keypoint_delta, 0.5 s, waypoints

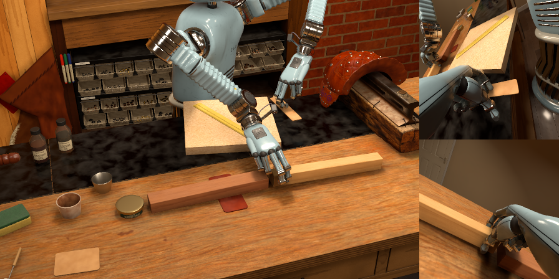R 174 972 1322, 25 96 -14, 25 -20 -95, 34, tips 17 64 127, 26 116 127, 6 115 127, -10 65 57, -22 63 51. L 262 977 1803, 21 95 22, 63 -31 71, 59, tips 16 -51 128, 25 -127 127, 7 -128 128, -9 -63 72, -21 -60 62. Camera 1927, -2 54 84, 100 3 0

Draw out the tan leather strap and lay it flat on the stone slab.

R500499500504498487497503514t500505500i500496500m500495499r500500500l501500500 L491505544495502504491501494t500501500i501497501m500500500r500499499l501500500
